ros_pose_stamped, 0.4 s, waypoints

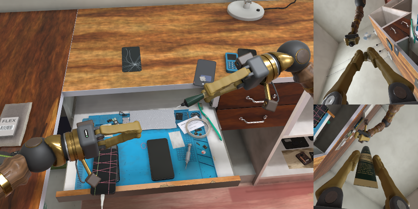R 413 25 379, -26 94 -21, -46 7 89, 28. L 377 199 308, 24 -97 -3, 23 8 -97, 9. Camera -19 187 812, 68 -7 -73, -10 -100 0
right_pose: {position: {x: 0.4130, y: 0.0245, z: 0.3792}, orientation: {x: -0.266, y: 0.730, z: 0.627, w: 0.054}}
right_gripper: {position: 0.0284}
left_pose: {position: {x: 0.3767, y: 0.1987, z: 0.3081}, orientation: {x: 0.001, y: 0.717, z: -0.677, w: 0.168}}
left_gripper: {position: 0.0088}

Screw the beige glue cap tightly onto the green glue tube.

right_pose: {position: {x: 0.4131, y: 0.0246, z: 0.3793}, orientation: {x: -0.266, y: 0.730, z: 0.628, w: 0.054}}
right_gripper: {position: 0.0251}
left_pose: {position: {x: 0.3757, y: 0.1570, z: 0.3512}, orientation: {x: -0.238, y: 0.578, z: -0.775, w: -0.094}}
left_gripper: {position: 0.0053}
